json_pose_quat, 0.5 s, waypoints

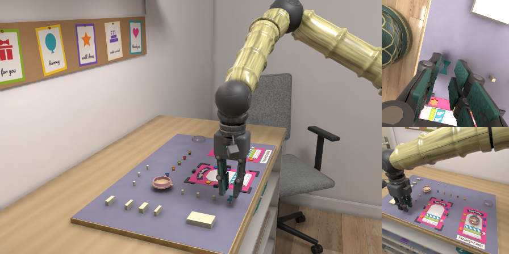R 586 178 66, 0 0 -100, 100 -2 0, 23. Camera 395 978 498, 33 -89 -31, -94 -35 -1
{"arm": {"position": [0.586, 0.178, 0.066], "rotation": [0.001, -0.714, -0.700, -0.001], "gripper": 0.023}}

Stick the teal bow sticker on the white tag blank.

{"arm": {"position": [0.585, 0.177, 0.048], "rotation": [0.000, -0.715, -0.700, 0.001]}}
